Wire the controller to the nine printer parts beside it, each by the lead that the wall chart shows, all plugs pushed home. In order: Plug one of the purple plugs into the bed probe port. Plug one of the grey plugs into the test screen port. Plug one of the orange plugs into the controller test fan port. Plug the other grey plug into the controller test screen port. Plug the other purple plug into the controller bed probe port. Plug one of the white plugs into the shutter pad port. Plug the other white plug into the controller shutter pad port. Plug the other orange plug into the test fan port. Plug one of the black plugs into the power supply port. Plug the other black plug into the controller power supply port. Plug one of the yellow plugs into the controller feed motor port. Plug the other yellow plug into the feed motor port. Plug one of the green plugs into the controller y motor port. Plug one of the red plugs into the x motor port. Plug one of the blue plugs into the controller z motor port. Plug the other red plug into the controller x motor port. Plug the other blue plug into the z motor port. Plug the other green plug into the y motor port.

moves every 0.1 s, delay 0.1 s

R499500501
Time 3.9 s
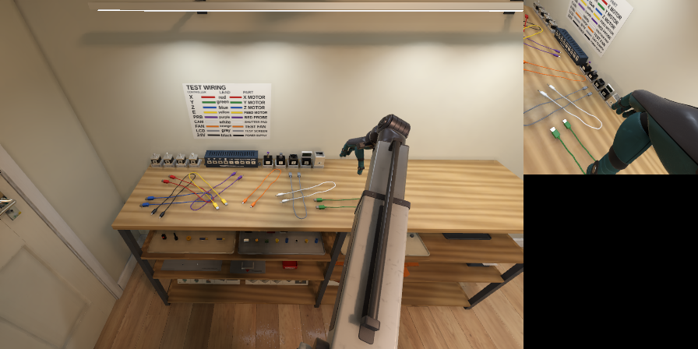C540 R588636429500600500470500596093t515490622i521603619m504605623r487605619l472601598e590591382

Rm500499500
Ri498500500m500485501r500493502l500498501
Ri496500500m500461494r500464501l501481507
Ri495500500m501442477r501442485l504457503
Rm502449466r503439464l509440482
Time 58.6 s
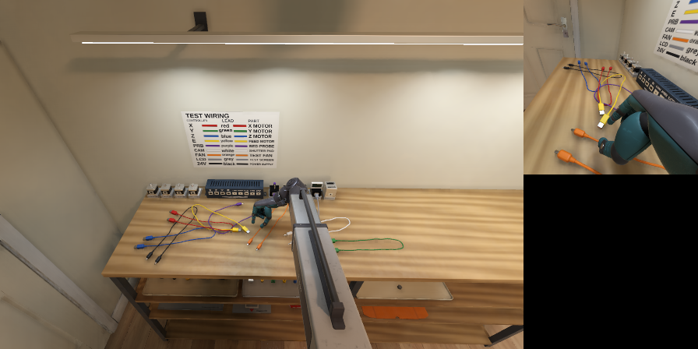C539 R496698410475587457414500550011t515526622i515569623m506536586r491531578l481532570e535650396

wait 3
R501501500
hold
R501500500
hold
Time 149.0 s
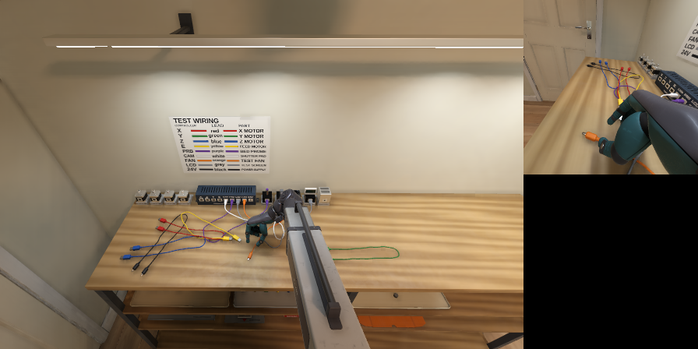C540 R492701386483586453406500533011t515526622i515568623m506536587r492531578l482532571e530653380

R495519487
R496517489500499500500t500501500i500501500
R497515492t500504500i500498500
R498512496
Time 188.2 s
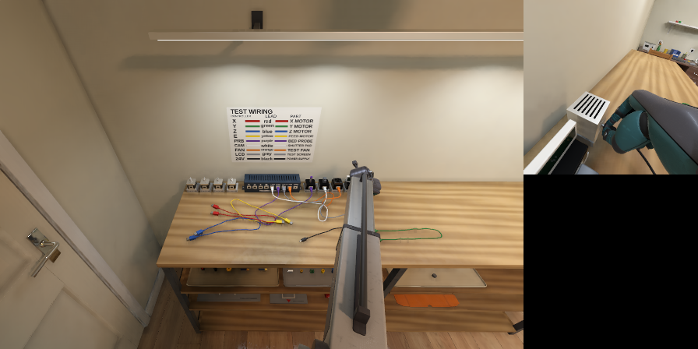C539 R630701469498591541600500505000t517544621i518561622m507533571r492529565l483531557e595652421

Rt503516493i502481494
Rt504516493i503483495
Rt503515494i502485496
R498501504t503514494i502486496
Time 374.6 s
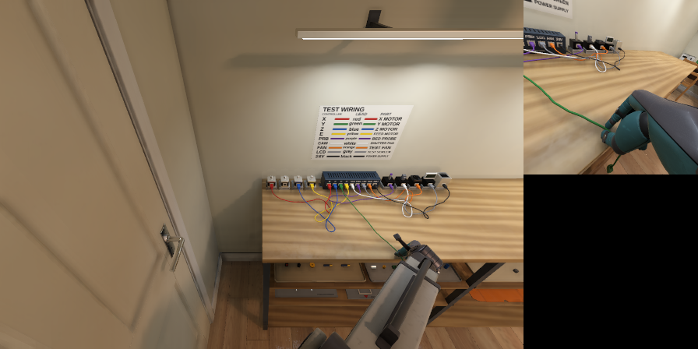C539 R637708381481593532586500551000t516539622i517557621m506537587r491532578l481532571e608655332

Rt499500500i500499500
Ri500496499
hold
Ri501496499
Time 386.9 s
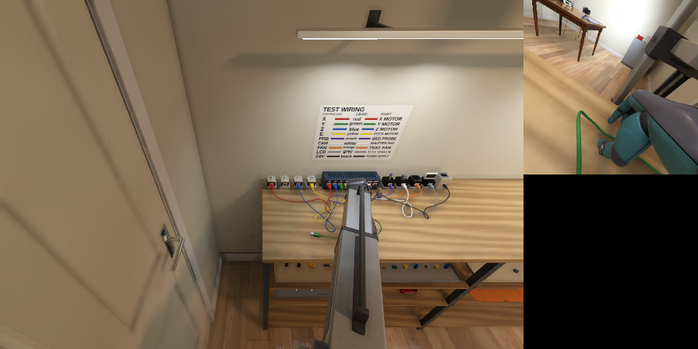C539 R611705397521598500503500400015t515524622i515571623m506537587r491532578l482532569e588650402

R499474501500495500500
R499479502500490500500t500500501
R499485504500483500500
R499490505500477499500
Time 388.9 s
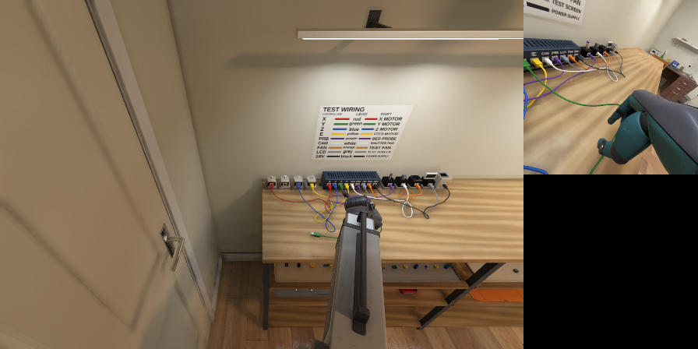C539 R603692405494598520595500530013t515525623i515570623m506537587r491532578l482532570e572639361

R483501500507469504500
R480502499508470506500
R480502499507472507500
R479502499506473508500
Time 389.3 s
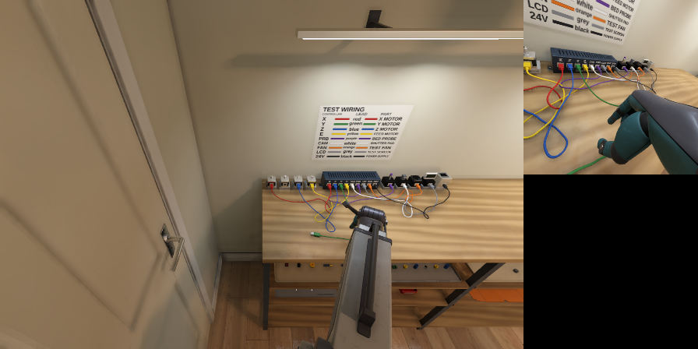C539 R595692405478595522572501569013t515525623i515570623m506537587r491532578l482532570e578641351

R473503499506474509500
R468504499505476509500
R464505498504481508500
R463507497503486507500
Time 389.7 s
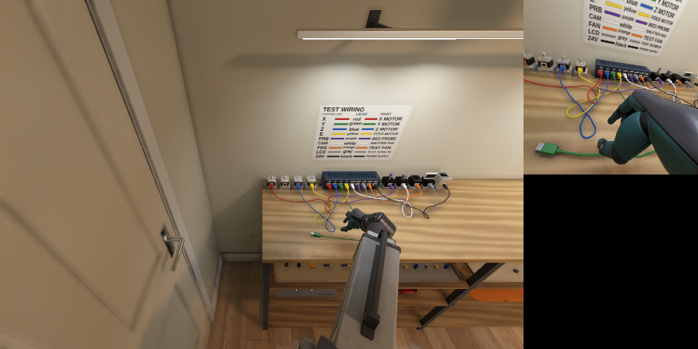C539 R584694404461590518542500591013t515525623i515570623m506537587r491532578l482532570e583644348

R468511497501490505500
R475513499500494503500
R484509500500497502500
R493505500
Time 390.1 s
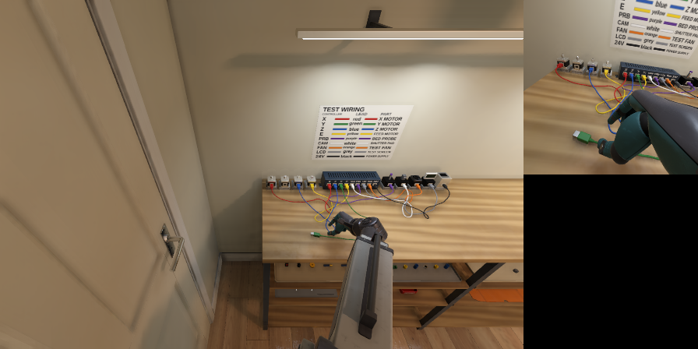C539 R570697403453587513527500596013t515525623i515570623m506537587r491532578l482532570e578648348

hold
R499501501500500501500
R499500501
hold
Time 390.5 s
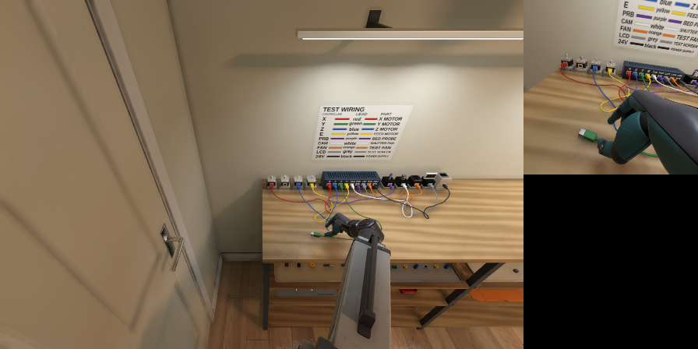C539 R568699402452587513526500597013t515525623i515570623m506537587r491532578l482532570e577650348

hold
hold
R494508502
R488516504500501500500
R486518504
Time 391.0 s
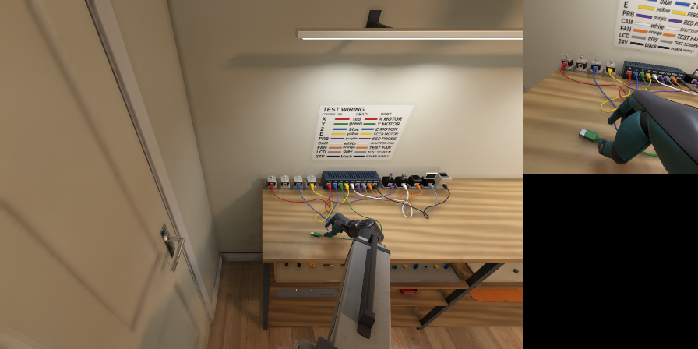C539 R567700402452587513526500597013t515525623i515570623m506537587r491532578l482532570e577650348

R488517503500501500500t500503500i500495500
R491515503t500507499i501492499
R494512502t500510499
R497507501t500506500
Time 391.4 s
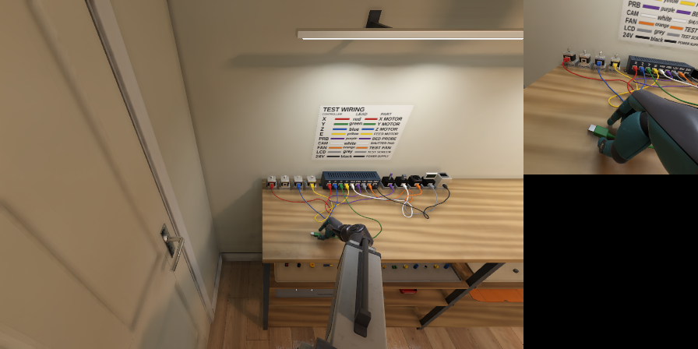C539 R562707404452587513527500596009t515528622i515566623m506537587r491532578l482532570e573656349

R499504501t500504500
Rt499498500i500497499
Rt500505498i500499500m500499499r500499499
Rt500511496i501493499m501498496r500499496l501499497
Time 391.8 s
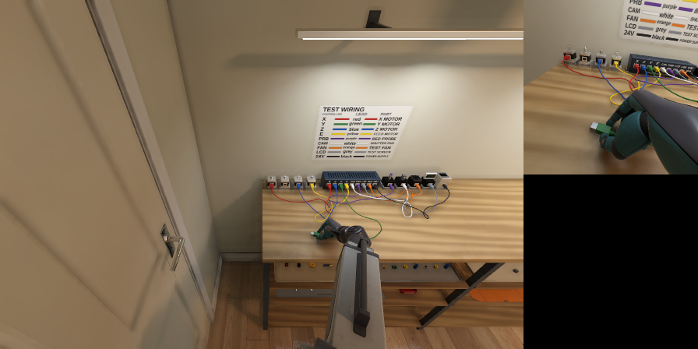C539 R562709404452586514527500596001t516533622i516562622m506537587r491532578l482532570e572658349

Rt501517494i502487497l501499496
Ri502486496m500498496r500499496l502499496
Rt501518494i503483495m500498496r500499496l502499496
Rm500498496r500499496l501500496
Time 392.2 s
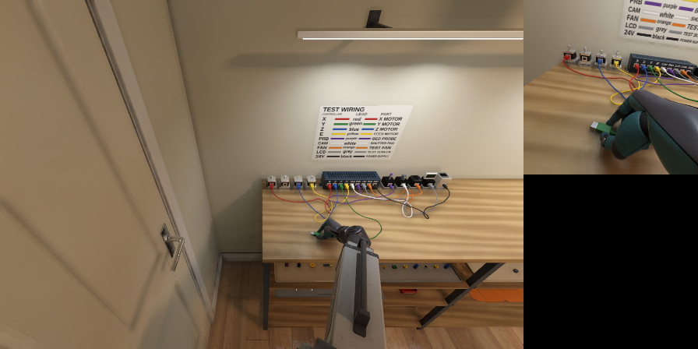C539 R562709404452587513527500596000t516536621i516562622m507535583r492531575l483531566e572658349

Rm500499496r500499496l501499496
Rm500499496r500499496l501499496
R500501501m500499496r500499496l500500496
R500500501m500499496r500499496
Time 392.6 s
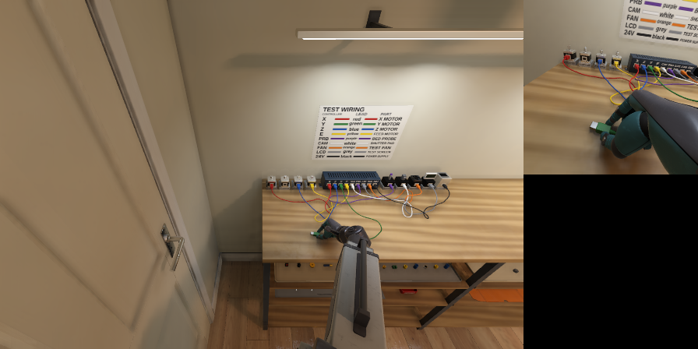C539 R562709404452587513527500596000t516536621i517562622m506533578r492529571l484530561e572658349

R500498501m500499496r500499496
R499496501t500514495i501485496m500500496r500500496l500501498
R499493501t501509497i500491498r500500496
R500490501t501506498i500492498m500501498
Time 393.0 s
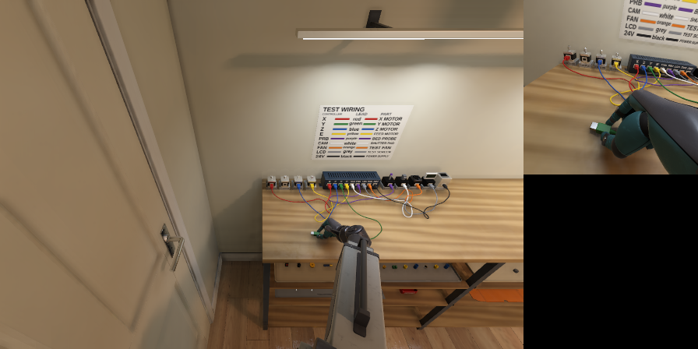C539 R562708404452587513527500596000t515537622i517562622m507532573r492528567l483531558e572657349

R500486501t501508497l501500501
R500484501r500501498
R500485501i501493498
R500488502
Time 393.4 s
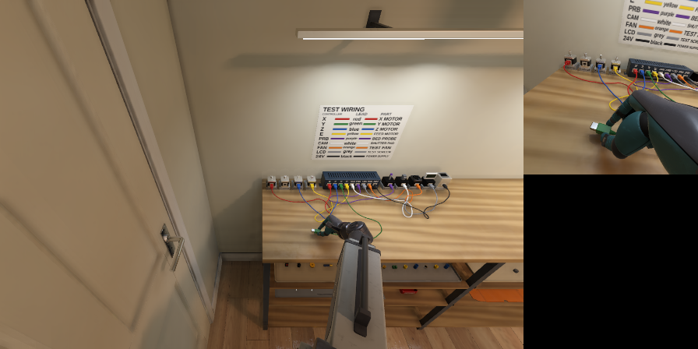C539 R562702404452587513527500596000t515535622i516562622m507533571r492529565l483531557e572652349

R500491503
hold
hold
hold
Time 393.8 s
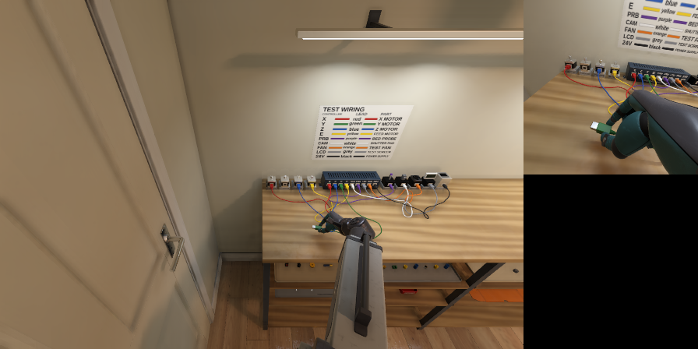C539 R562698404452587513527500596000t515536622i516562622m507533571r492529565l483531557e572649349

hold
R493498514500501500500
R486497529501502501500
R481497539501504502500
R478497544501507504500t502510497i501491498
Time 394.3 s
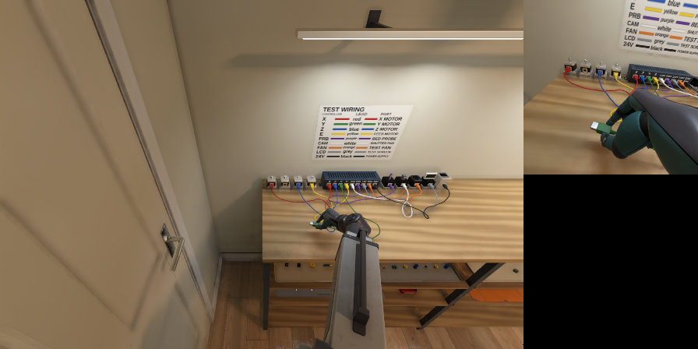C539 R559698410452586514528500596000t515536622i516562622m507533571r492529565l483531557e570649354

R476497544502508505500t502512496i501489497m500500499
R476498542503509506500t503513495i502487497
R475498542503511506500t502514495i502484496
R476498542503512506500t502516494i503483495
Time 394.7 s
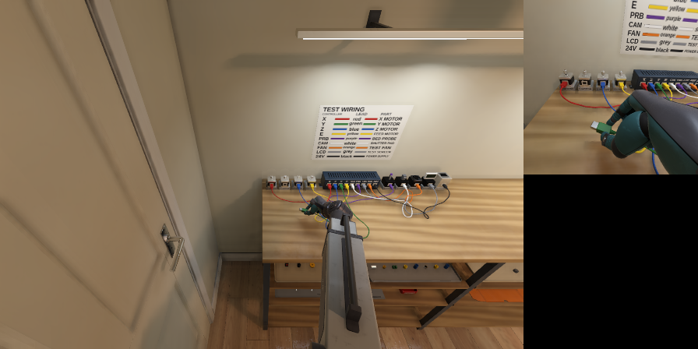C539 R549696429448583522539500592000t516536622i516563622m507533571r492529565l483531557e562650368

R479499537504511506500t502517493i503482495
R482501531504510505500
R483503528503511504500
R483503528503512504500
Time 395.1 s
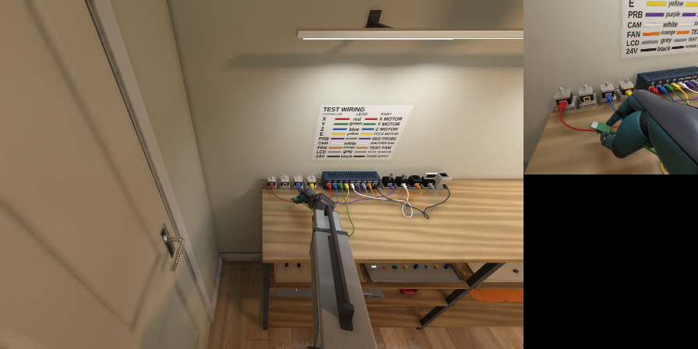C539 R540696445446577533553500585000t516536622i516562622m507533570r492529565l483531557e552653379

R485503526503511504500
R487502521503509503500
R492501514502506501500t501515494i502486496m500500499
R496501507t501509497i501491498r500500498l500499500
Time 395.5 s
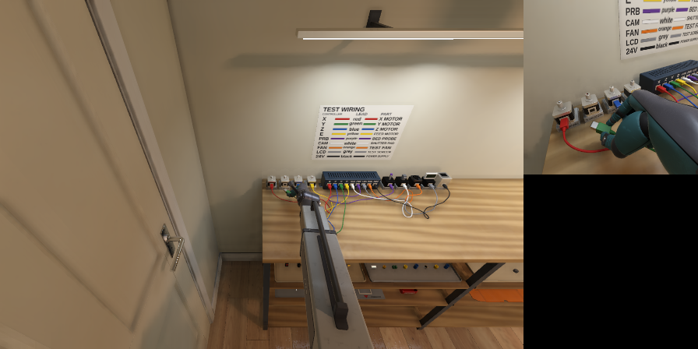C539 R534697456448573545565500576000t516536622i516562622m507533570r492529565l483531557e543656387

R499501502500501500500t501507498i501493499l500500501
Rm500500501
Rr499500499
hold
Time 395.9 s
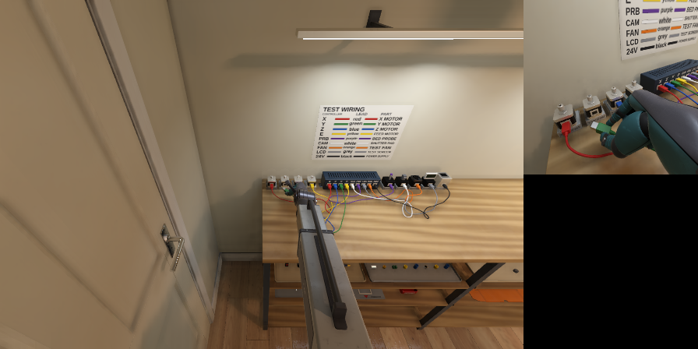C539 R533697457449572547567500574000t516535622i516562622m507533570r492529564l483531557e541656388

hold
R498501502498508499500
R496502503497517498500
R494502505497523498500t501510496i501492498
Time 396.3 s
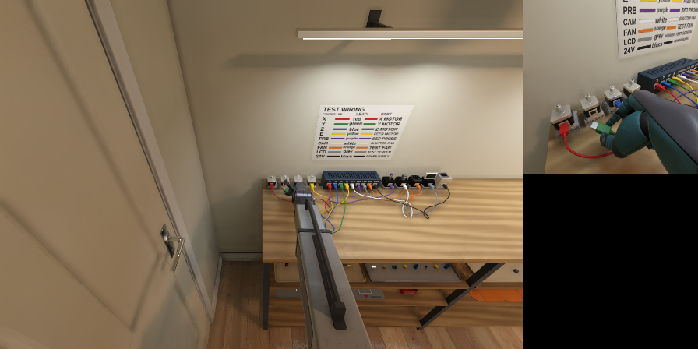C539 R533698458453574549573501569000t516535622i516562622m507533571r492529564l483531557e539656389

R493502506496526497500t501512496i501491498
R493502507495529497500t501513495i501488497m500500499
R493502508494532497500t501514494i502486496
R493502509494530497500t502516494i503484496
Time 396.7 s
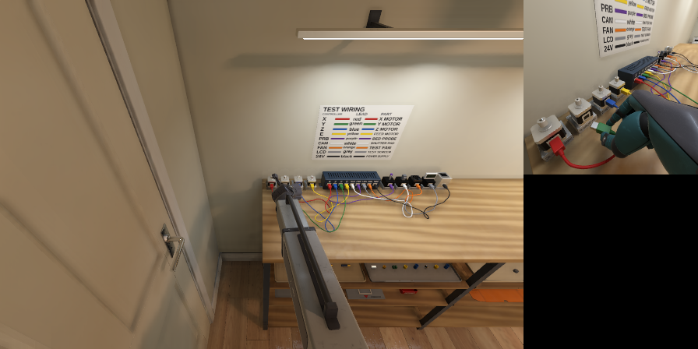C539 R531699460477578558594501535000t516536622i516562622m507533571r492529564l483531557e523655394

R494503509495524498500t502517493i503482495
R496505509497517499500
R498506510498510499500
R499506509499505500500t502515494i501487496l501500500
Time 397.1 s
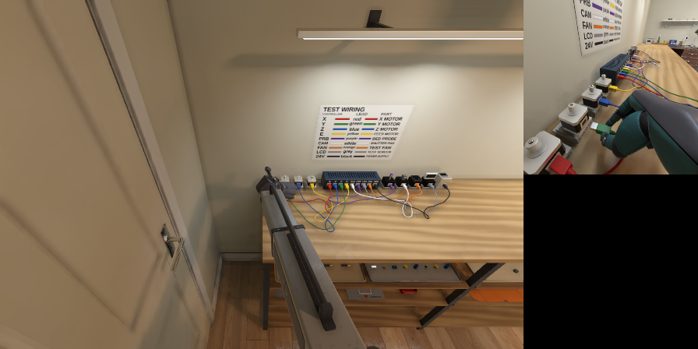C539 R530701464497582557600500504000t515536622i516561622m507533570r492529564l483531557e509655406

R499504505499502500500t502510496i501492498
R500501502t501508498i501493499l501500501
Rt501507498m500500501
hold
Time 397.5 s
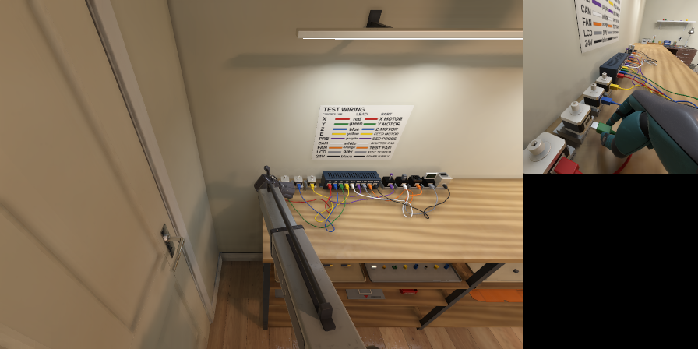C539 R530702466499583556600500502000t516536622i516563622m507533570r492529564l483531556e507656410

hold
R501500503499500500500
R503499506
R503499506499500500500
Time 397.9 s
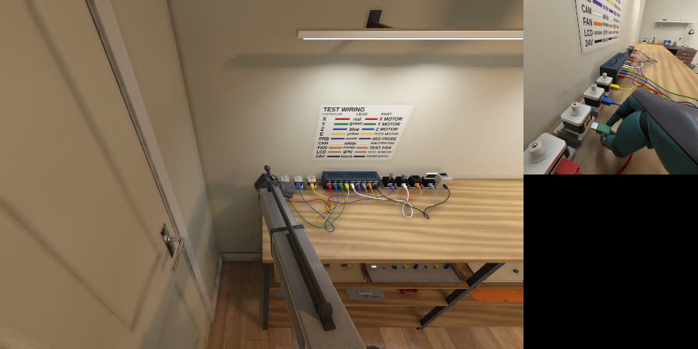C539 R530702466499583556600500502000t515535622i516562622m507533571r492529564l483531557e508656411

R501500505
R500500505
R500500504
R500500503
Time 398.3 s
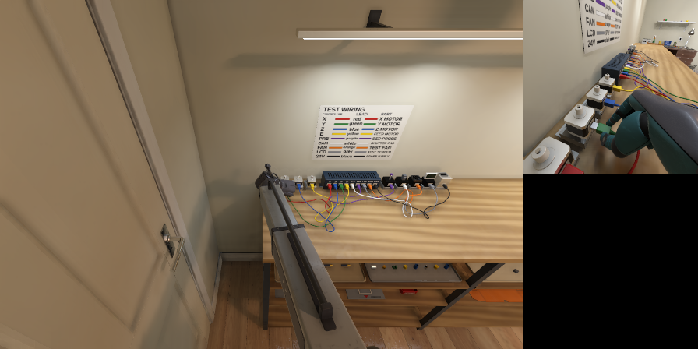C539 R531702468499583555600500502000t515535622i516562622m507533571r492529564l483531557e508656414

R500500503
R500500503
Rt502509496i501492498
Rt502511496i501490498
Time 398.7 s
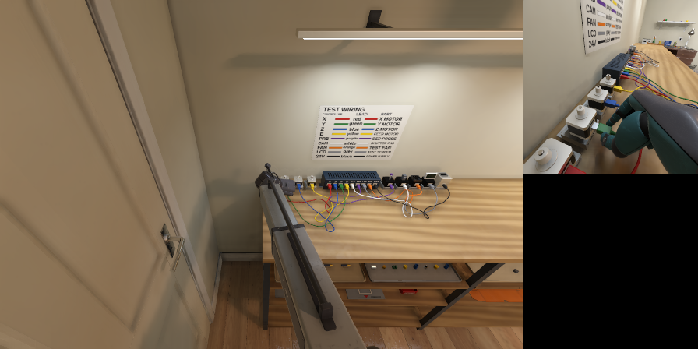C539 R531701469499583555600500502000t515536622i516562622m507533571r492529564l483531557e508656415

Rt503513495i502488497m500500499
Rt503514495i502486496
Rt503515494i502484495
Rt503517493i503482495
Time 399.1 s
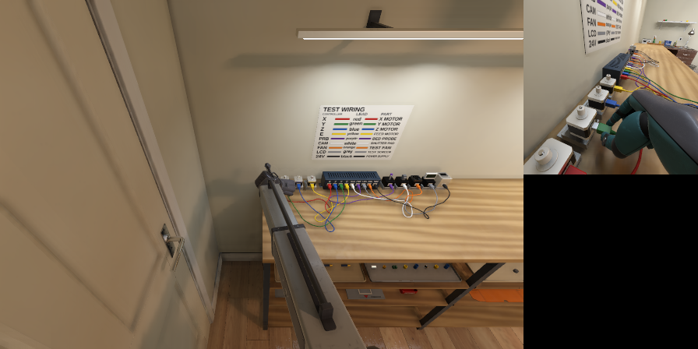C539 R531702469499583555600500502000t515536622i516562622m507533570r492529564l483531557e508656415

hold
Rt504520491i504479493
R500501503t505527487i505471489
R499501505t504526488i504473490
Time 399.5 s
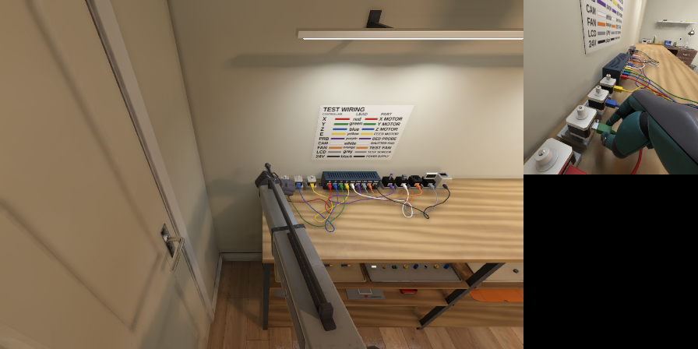C539 R531702469499583555600500501000t515537621i517562622m507533570r492529564l483531557e508656415

R498501507t505526487i504472489
R498501507
R498501508t506524488i505474490
R498502509
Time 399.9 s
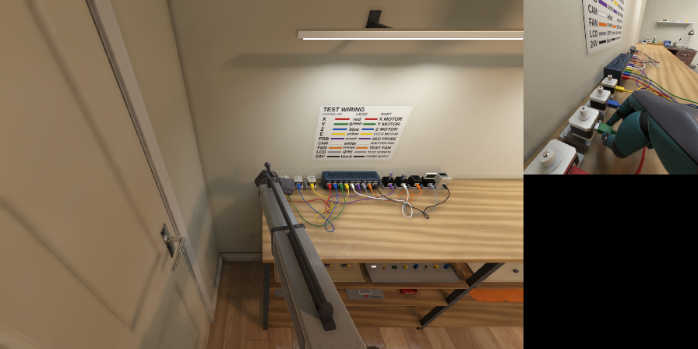C539 R530701471500583555600500501000t514538621i516563622m507533570r492529564l483531557e508656417

R497503509
R497503510t507526487i506467487
Rt508526487i507466486
Rt507528485i506467487
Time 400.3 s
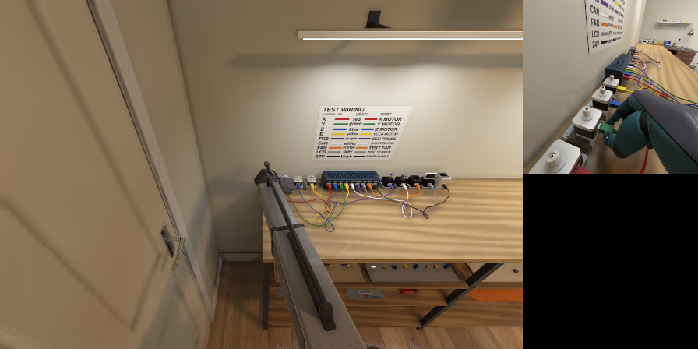C539 R530701473500583555600500501000t513539620i515564622m507533570r492529564l483531557e507656419

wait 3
R499503506
R498503507
R498504508
R498504509
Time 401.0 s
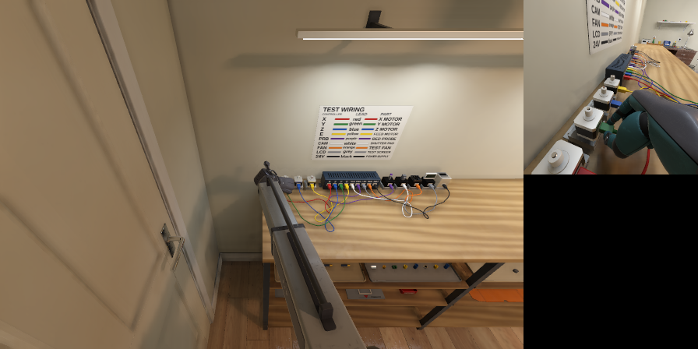C539 R530701473500583555600500501000t512540620i515564622m507533570r492529564l483531557e507656420

hold
hold
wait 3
R499504506t504514494i503482495l501500500
Rt501500500i500499500r500500501l499500500
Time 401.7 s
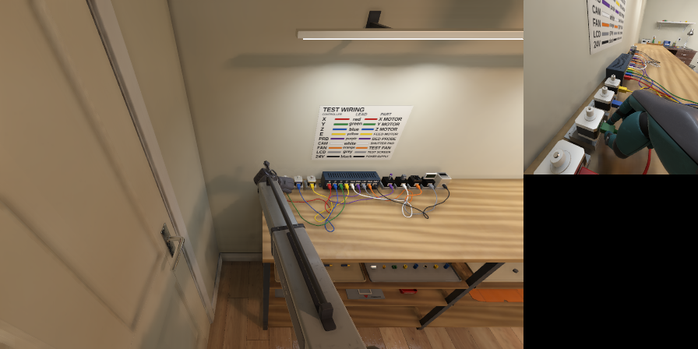C540 R526704472500583555600500501000t511540620i515565623m507533570r492529564l483531557e503659419

R500503504t500499500i500501500r500500501l500500501
R502502500r500500499l501500500
R502496492498500500500t500499500i500499500r500500499l501500500
R502492487496501500500i500501500
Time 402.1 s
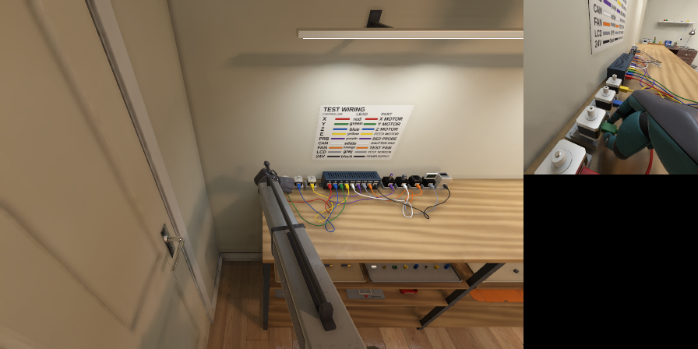C539 R530702473499584555600500501000t511538620i515567623m507533570r492529565l483531557e507656419

R501492488496501500500t500498499i500503500
R501494491497501500500t500498499
R501496495t501495500m500500504r500500503l500500504
R501497497499500500500t503493502i499500500m500501505r500501506l500500505
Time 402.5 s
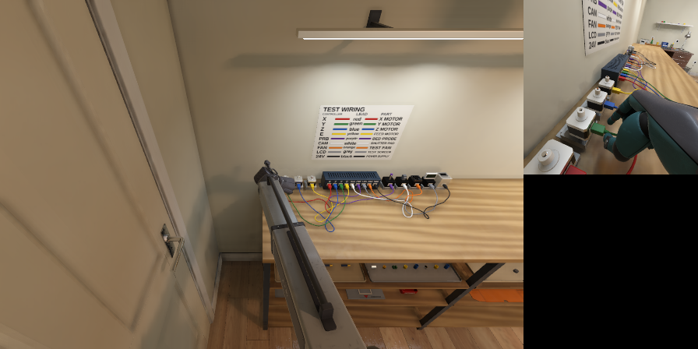C539 R530699468500586551600500500000t511536620i515569623m507533570r492529564l483531556e507652416

R500499499499500500500t503494502i500499500m500502511l500501509
R500500500t503496502i500498500m500501506l500500505
Rm500501504r499501503l500500506
Rt501499500m500501506r499501503l500500505
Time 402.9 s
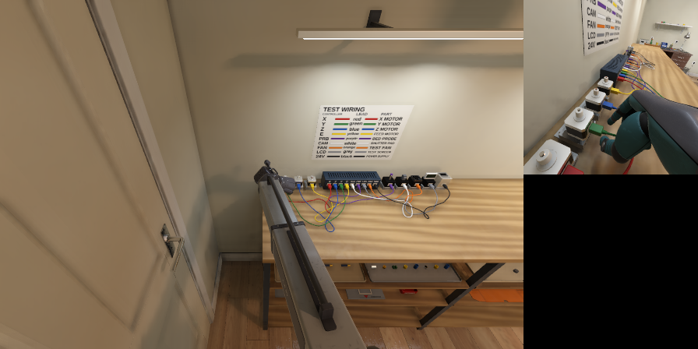C539 R530698467500587550600500500007t514529622i515568623m507534579r492530571l482531564e507651416

Rr499501503
Rm499502506r500501503
R500501501r500501503l501501502
R501504506r500500502l501501502
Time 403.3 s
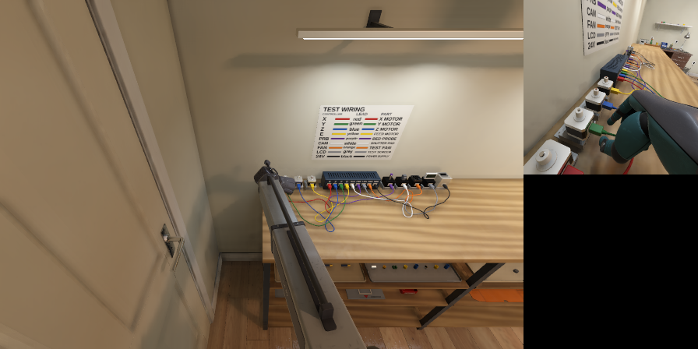C539 R530698467500587550600500500008t515529622i515567623m506536586r491531576l482531568e507651416

R502508510t500501501i500497500r500500502l500501502
R502509509t501504500i501494499
R501506505
R500503502t500505500
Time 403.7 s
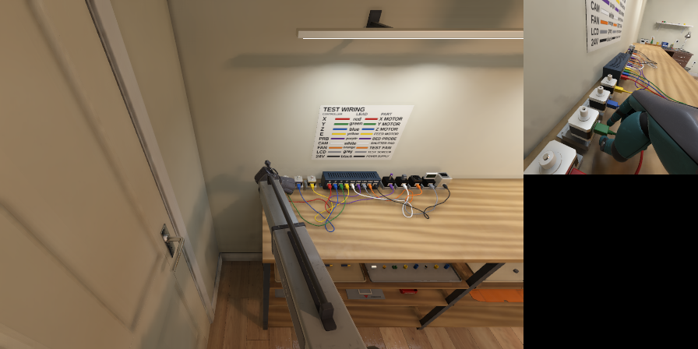C539 R531701471500587550600500500004t515531622i516563622m506536587r491531578l482532570e508654419

Rt500504500i499506501
Rt500504500
Rt501505498i500499500r500500499
Rt502516493i503483496m501499497r500499496l501500498
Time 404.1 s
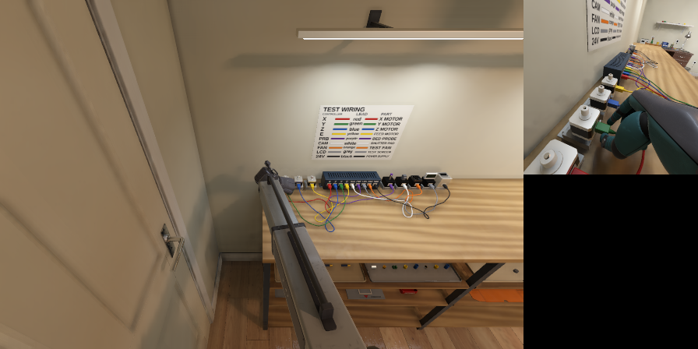C539 R531702471500586550600500500002t515534622i515567623m506536587r491531578l481532570e507655419

Rt504526487i505471491m501498496l502499496
R500500502t504528485i505472489m501498496r500499496
R499500504t504529485i506471489m500498496r500499496l502500496
R499500506i505471489m500498496r500499496l502500496
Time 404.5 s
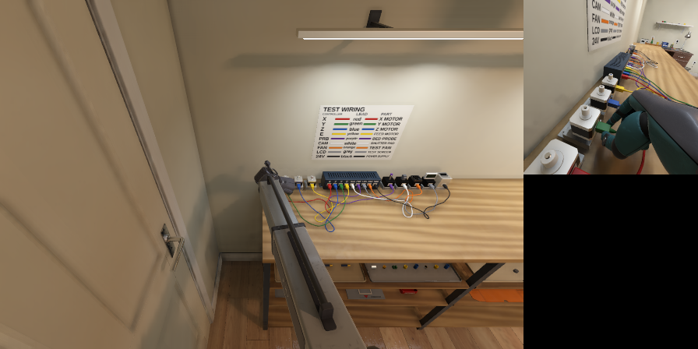C539 R531702471501587550600500500000t515538621i516562622m507534582r492530574l483531566e507655420

R498501507m500499496r500499496l501500496
R498501509m500499496r500499496l501499496
R498502510t506526486m500499496r500499496l500499496
R498502509t508525487i505471489m500499496r500499496
